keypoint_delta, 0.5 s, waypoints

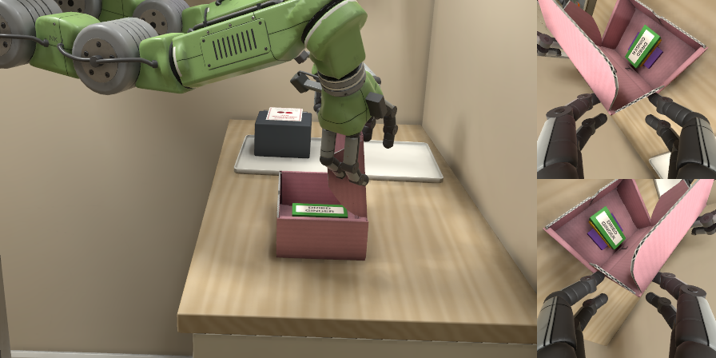R 147 316 999, 29 82 49, 53 -56 63, 59, tips 18 -38 147, 18 37 147, -18 37 147, -18 -37 147. L 153 316 1200, 27 82 -51, -49 57 66, 59, tips 18 38 147, 18 -37 147, -18 -37 147, -18 37 147. Base. Camera 481, 1 34 94, 100 -3 0

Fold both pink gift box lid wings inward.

R458538494537476538487458535t500502500m500500500r500500500 L456538508539476461489457467t501498500i500500500m500499500r500500500 B500500500
